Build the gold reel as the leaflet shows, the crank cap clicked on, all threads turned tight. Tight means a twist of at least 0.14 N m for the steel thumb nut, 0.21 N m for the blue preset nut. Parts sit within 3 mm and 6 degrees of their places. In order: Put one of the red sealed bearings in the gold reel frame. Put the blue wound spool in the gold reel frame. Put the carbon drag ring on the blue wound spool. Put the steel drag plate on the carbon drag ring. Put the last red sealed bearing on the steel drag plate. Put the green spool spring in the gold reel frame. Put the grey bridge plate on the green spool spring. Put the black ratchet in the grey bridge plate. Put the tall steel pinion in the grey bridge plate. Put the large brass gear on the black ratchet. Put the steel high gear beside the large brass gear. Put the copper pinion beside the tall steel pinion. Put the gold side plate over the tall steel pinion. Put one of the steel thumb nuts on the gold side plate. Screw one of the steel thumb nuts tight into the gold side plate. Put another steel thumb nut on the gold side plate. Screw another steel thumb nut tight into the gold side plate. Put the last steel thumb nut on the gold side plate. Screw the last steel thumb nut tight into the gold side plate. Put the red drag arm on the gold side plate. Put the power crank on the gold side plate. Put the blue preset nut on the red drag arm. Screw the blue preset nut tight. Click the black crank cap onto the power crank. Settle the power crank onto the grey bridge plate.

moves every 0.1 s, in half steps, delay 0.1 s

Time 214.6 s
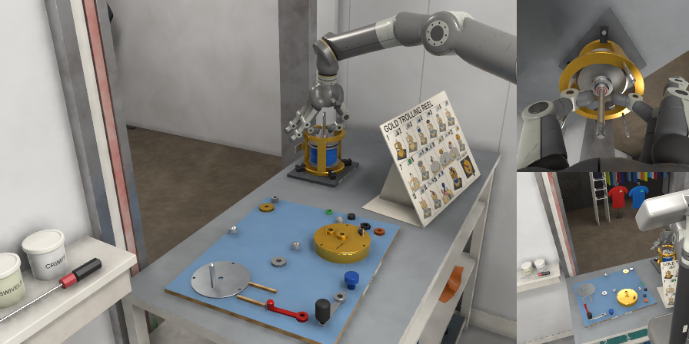C524 R551643642497599513402500479026t500474658i530615665m500524660r470616665e615553559

R500472500i500505496r500505496
R500448500i500503497r500505496
R501426495i500502498r500505496
R504416475r500505496
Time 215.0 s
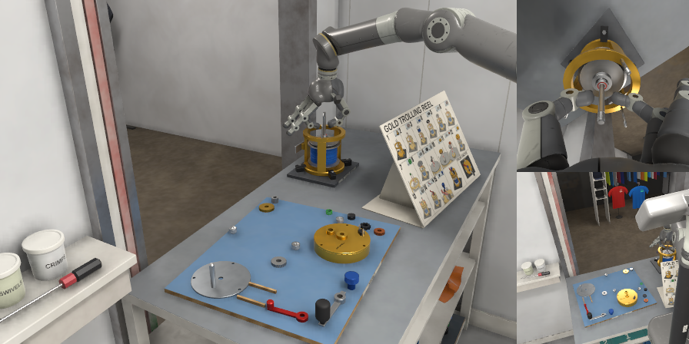C524 R551636642497599514402500479027t500474658i530623658m500524660r470620661e615550558

R506422452e523410472
R506458431
R510498422499502498500
R509518413
